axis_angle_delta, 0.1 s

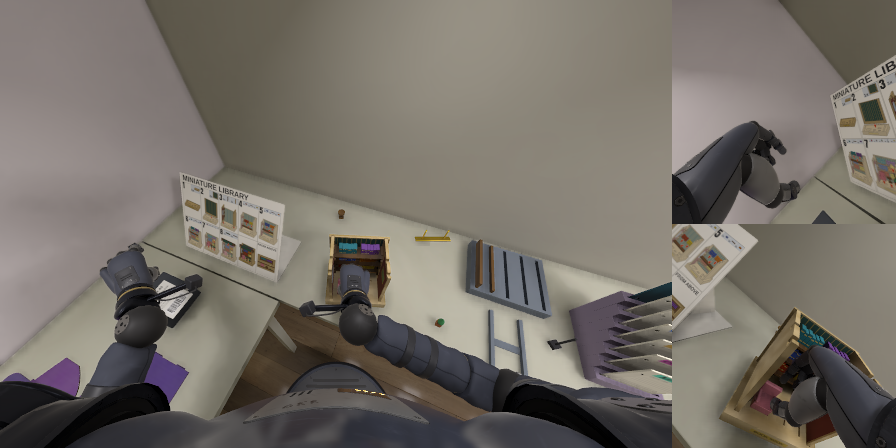R 387 -23 106, 25 6 -97, 97 -9 24, 13, tips 15 27 124, 15 67 125, 6 44 74, -10 40 66, -22 39 59. L 400 478 220, 54 45 -71, -54 -45 -71, 28, tips 14 -18 124, 15 -76 126, 6 -44 74, -10 -40 66, -21 -39 60. Base. Head 0 52. Camera 125 0 722, 61 0 -79, 0 -100 0

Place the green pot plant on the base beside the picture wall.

right position: 0.3 -0.3 1.0; rotation: -0.71 0.00 0.70 0.7; gripper: 1.8; thumb: 0.0 -0.5 0.0; index: 0.0 0.5 0.0; middle: 0.0 0.0 -0.1; ring: 0.0 0.0 0.0; little: 0.0 0.0 0.0
left position: 0.0 0.0 0.0; gripper: 2.7; thumb: 0.0 0.0 0.0; index: 0.0 0.0 0.0; middle: 0.0 0.0 0.0; ring: 0.0 0.0 0.0; little: 0.0 0.0 0.0
base: 0.0 0.0 0.0
